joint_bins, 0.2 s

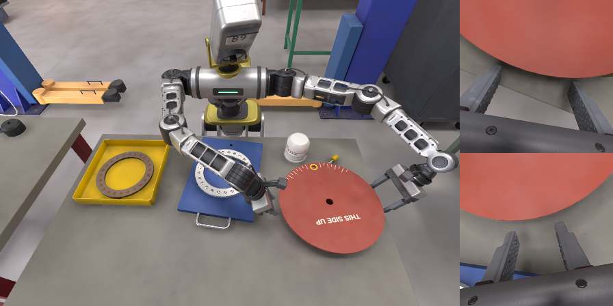R joints 93 -8 -89 45 -65 72 -50, 510 163 70, -9 50 -86, 98 18 0, 45. L joints 102 67 -117 42 135 -92 -108, 448 529 28, 9 -51 -85, -98 -18 0, 80. Torso joints 298. Base. Camera 881 70 762, -65 -6 -76, -6 100 -4

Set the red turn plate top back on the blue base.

125 127 128 124 128 127 124 103 128 128 128 127 128 128 127 186 128 128 128 128
